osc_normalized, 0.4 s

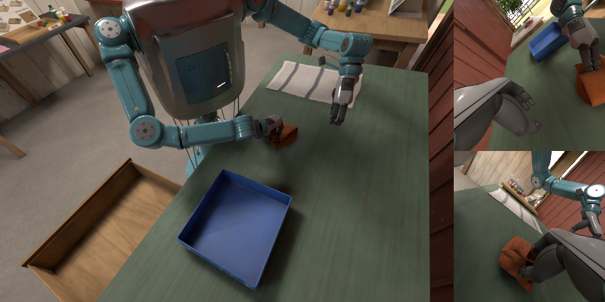R 391 134 831, -4 29 -96, -14 95 29, 5, tips 15 31 125, 22 51 126, 4 51 126. L 494 302 915, 0 0 -100, -73 68 0, 32, tips 15 -23 124, 21 -70 125, 4 -70 125. Base. Camera 818 -243 1437, -59 24 -77, 48 87 -10

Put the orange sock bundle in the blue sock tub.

[-0.005, 0.050, 0.089, 0.000, 0.000, 0.000, 1.00, 0.009, 0.058, -0.036, -0.006, -0.039, -0.026, -0.002, -0.020, -0.014, 0.000, 0.000, 0.000, 0.000, 0.000, 0.000, 0.33, 0.000, 0.000, 0.000, 0.000, 0.000, 0.000, 0.000, 0.000, 0.000, 0.000, 0.000, 0.000]
